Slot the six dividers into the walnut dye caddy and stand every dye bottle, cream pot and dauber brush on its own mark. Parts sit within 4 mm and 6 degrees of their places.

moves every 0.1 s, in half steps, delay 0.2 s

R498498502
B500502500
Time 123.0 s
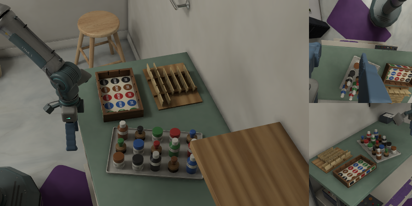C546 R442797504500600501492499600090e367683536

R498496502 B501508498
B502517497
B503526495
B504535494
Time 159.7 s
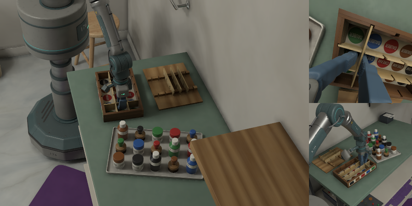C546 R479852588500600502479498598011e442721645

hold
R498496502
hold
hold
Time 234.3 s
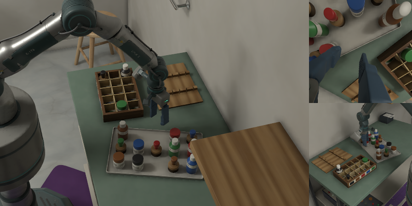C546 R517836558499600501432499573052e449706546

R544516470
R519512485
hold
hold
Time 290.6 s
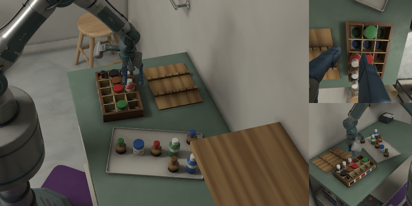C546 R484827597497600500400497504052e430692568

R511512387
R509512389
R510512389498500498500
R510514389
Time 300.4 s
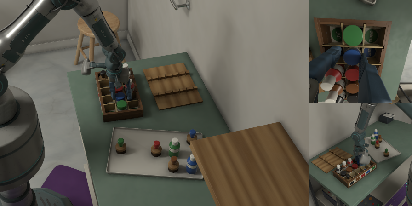C546 R472845594500600500400500504052e433696571

R496474498
R496472498
R498472500
R498482500
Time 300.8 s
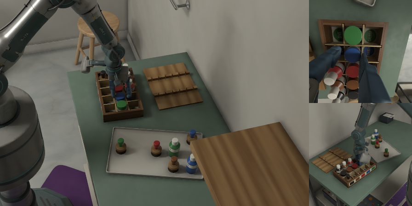C546 R471841594500600500400500504052e431694570

hold
R498498498
hold
hold
R504486490500502500482
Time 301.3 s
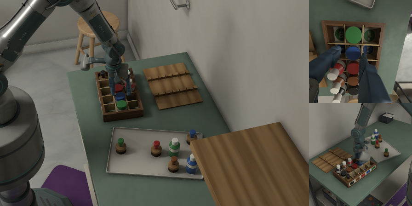C546 R471838594500600500400500504052e429692569

R513474478500506500500
R530472455500512500500
R545482436500518500500
R556490420500522500500
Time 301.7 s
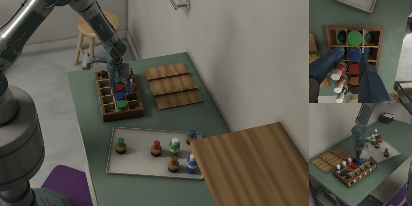C546 R473835591500600500400500506035e429691567

R560490411500524500500
R563488407500524498500
R561488408500524498500
R562490409498524499500
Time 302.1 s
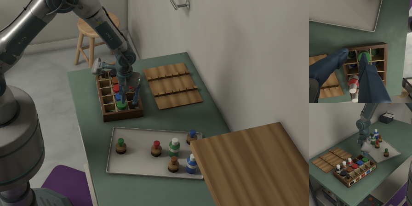C546 R485833575499600501402499521034e433690558

R564490409498526501500
R563490410497526499500
R562488410499524498500
R561488410499524498500
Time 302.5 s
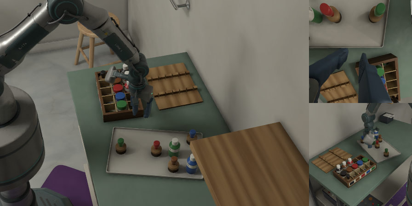C546 R498832557499600501407499538034e438693547

R563488409499524498500
R562490409497524499500
R563492411497524499500
R562498412499524498500
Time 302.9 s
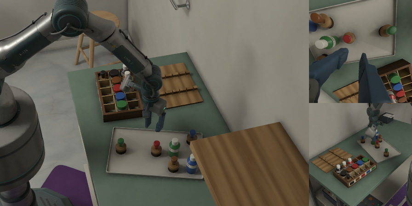C546 R511830539500600501415499553034e443697536

R560506412499524498500
R557514417499522498500
R551520427499520498500
R537526446499516499500
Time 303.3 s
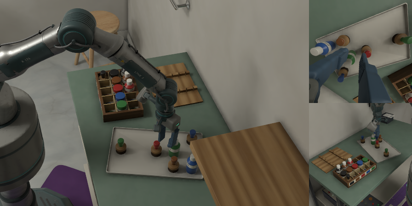C546 R524831521499600500425499566034e449704526

R523526463499510499500
R509518481
hold
hold
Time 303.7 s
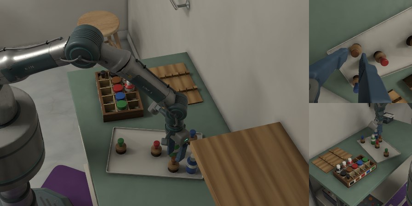C546 R531836511499600500432499573034e455714520

hold
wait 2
R497496503
hold
hold
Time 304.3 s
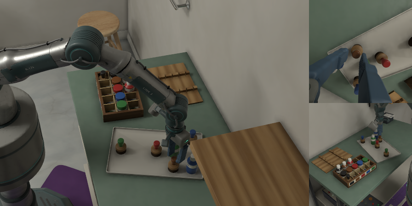C546 R531837510500600500432500573034e455715520

hold
R497502500
R496512502500502497500
R496522502
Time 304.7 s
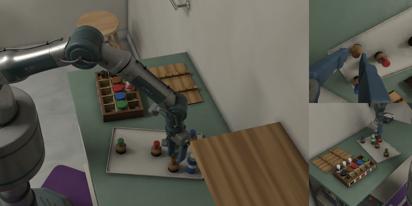C546 R531837511500600500432500573034e455715520

R496528502
R497526500
R499520499500500500500
R500510497
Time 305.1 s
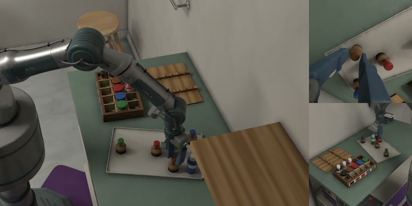C546 R531842511501600500432500574034e456717520

hold
R499500499
R497498500
hold
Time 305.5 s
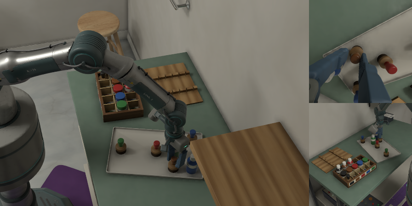C546 R532844510501600500432500574034e457720519

hold
hold
R497496500500500500486
hold
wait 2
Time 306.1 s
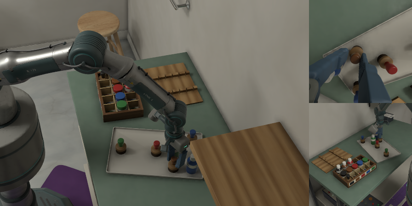C546 R532844510500600500432500574034e457720519

hold
hold
R497498500500500500494
hold
hold
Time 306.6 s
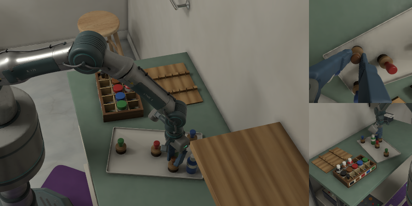C546 R532844510500600500432500574024e457720519

R496478502
R496456504
R493428510
R487414518500502500500
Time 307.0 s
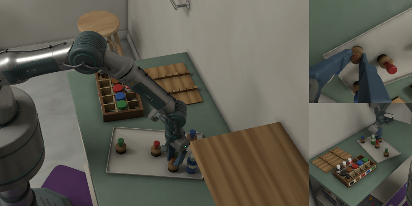C546 R531844510500600500432500574024e457719519

R479412529500504500500
R469424542500506500500
R456450560500508500500
R444472578501510501500
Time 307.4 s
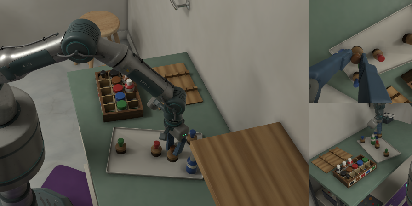C546 R530828514501600500433501575024e451708522

R436490593500512503500
R433494597500514500500
R432498599500514500500
R430498597502512501500
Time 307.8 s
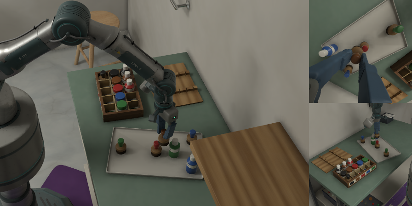C546 R520822528500600500439500579024e444698529

R430498598502512501500
R431498598502514501500
R431498599500514500500
R432500599502512501500
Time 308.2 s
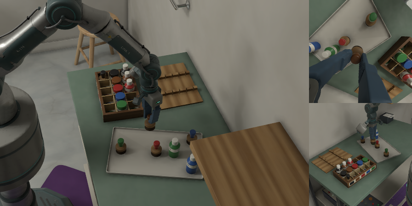C546 R506822548500600499446501584024e438691540

R431498599502512501500
R431498599502514501500
R430498599502514501500
R431500600503512499500
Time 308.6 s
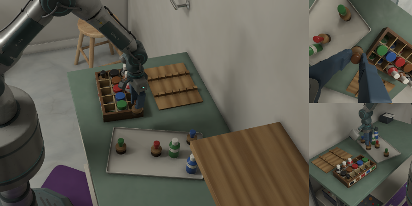C546 R493822567500600499454501589024e432687550

R433500599503512499500
R432498597500514500500
R432498598500514500500
R431498598502512501500
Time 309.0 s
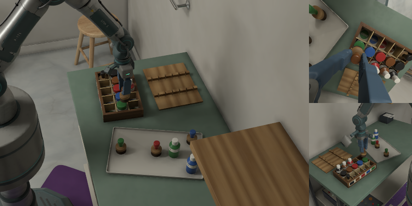C546 R479823587501600500463501593024e425684560

R432500595502512501500
R436500591502512501500
R447506576502510501500
R461514557502508501500
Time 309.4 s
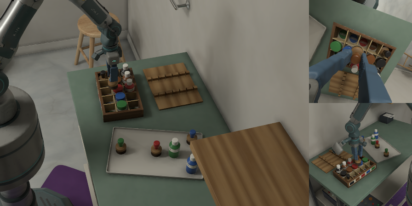C546 R466823607501600499472501596024e418684571

R477530533
R490538516502502500500
R495528503
hold
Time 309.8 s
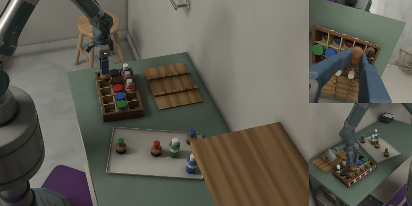C546 R458826619500600499478501597024e415686579

R499498496
hold
hold
hold
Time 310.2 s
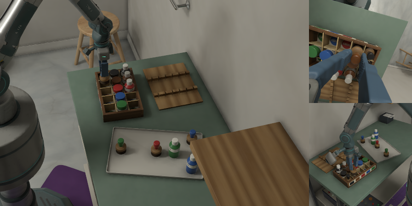C546 R457830620500600500478500597024e416689581

hold
R499498496
hold
hold
hold
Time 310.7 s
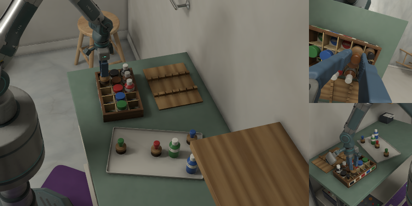C546 R457830620500600500478500597024e417689581

R500504498502500500500
R500510498
R500516498502500500500
R500518500
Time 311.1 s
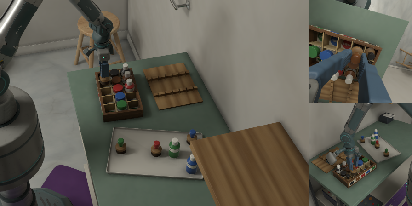C546 R457831619500600500478500597024e417689580

R498526500
R498534500
R498538500
R498534500
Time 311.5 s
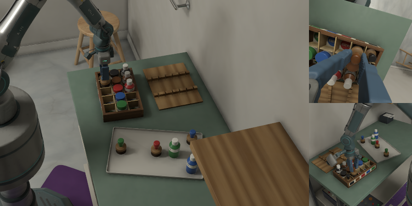C546 R457836619500600501478499597024e419691582

R497526497
R498516498
R498506498
hold
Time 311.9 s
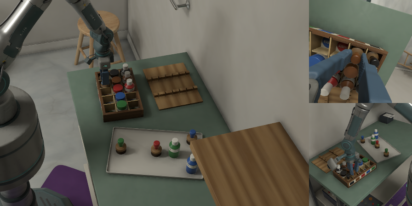C546 R457843620500600501478499597024e422696585

hold
R498500498502500500510
hold
hold
hold
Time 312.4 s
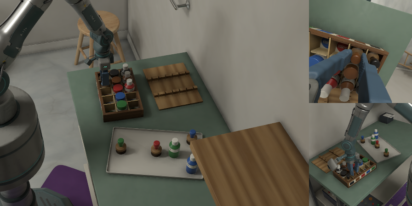C546 R457843619500600501478499597024e422697585

hold
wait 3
R500492500
R500484502
R498466502
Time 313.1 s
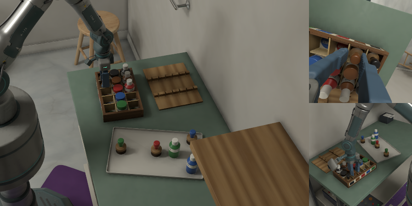C546 R457844619500600501478498597034e422697585

R499450496
R508448483
R519458467
R534476446
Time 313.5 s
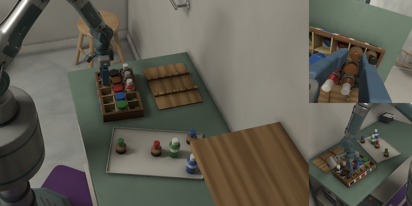C546 R457838620500600502478498597034e420693583

R545490428
R554498414
R557498406498500500500
R560498405
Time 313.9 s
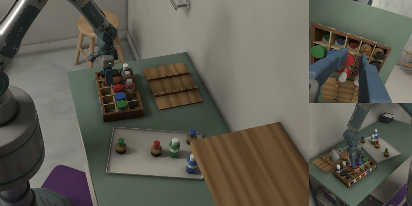C546 R464833611500600502478498597034e422689576

R560500405
R560500405
R560500403
R560498403
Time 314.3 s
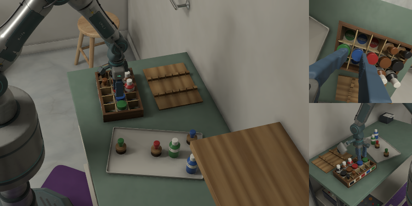C546 R476833592499600502477498597034e429690565

R560500405
R560500407
R560500407496502499500
R558498404
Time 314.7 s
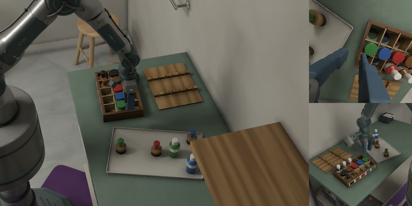C546 R488833573499600502478498597034e435691554

R558498404
R560498405
R559500409
R554500414
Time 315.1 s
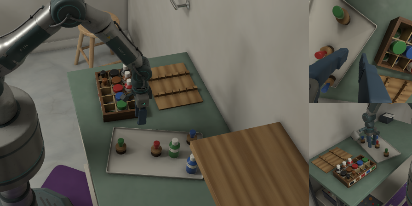C546 R501833554499600501478499598034e441695543

R548500421
R538508439
R526516459
R511514480
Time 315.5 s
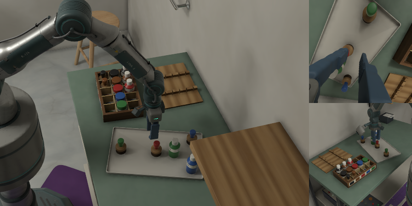C546 R512834536499600501478499598034e446700533

hold
R498496500
hold
hold
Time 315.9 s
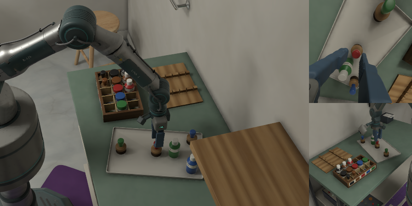C546 R516837530499600500478500598034e449704530

hold
hold
R495496503
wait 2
R498498502
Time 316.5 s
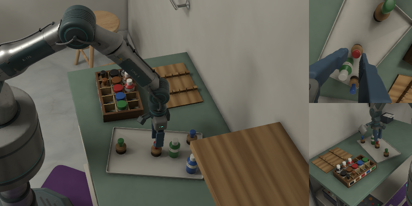C546 R516837531500600500478500598034e449704531

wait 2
R498504502500498498500
R498512502
R498522502
R498528500
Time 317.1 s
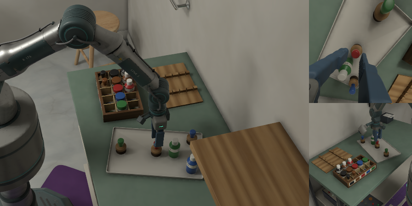C546 R516837531500600500478500598034e449704531

R498526500
R498518500
R499508498
R497506497
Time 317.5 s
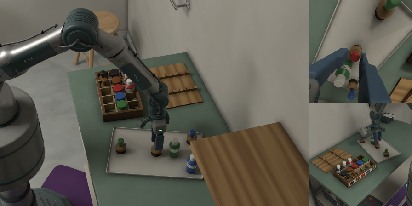C546 R516843531500600500477500597034e451708531

hold
hold
hold
R496496499500500500486
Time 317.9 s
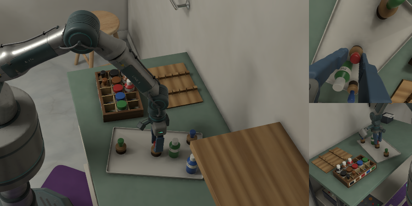C546 R516844530500600500477500597034e452709530

hold
hold
R498498501
hold
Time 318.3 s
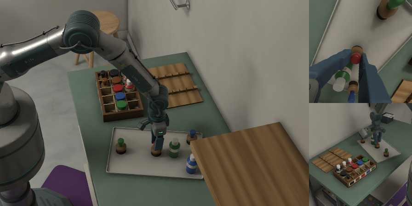C546 R516844530500600500477500597024e452709530

R498498501500500500494
hold
hold
R496478501
R492460506
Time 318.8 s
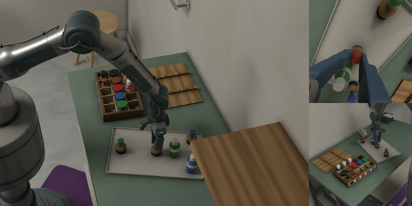C546 R516844530500600500477500597024e452709530

R483448521
R470452540
R452460565
R440466581
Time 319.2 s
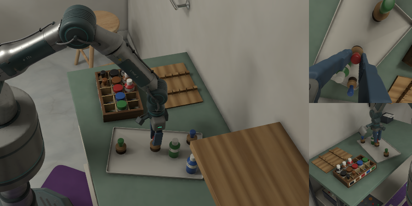C546 R514838533500600500478500597024e449704531

R432470591
R429468594
R428468594
R428468594
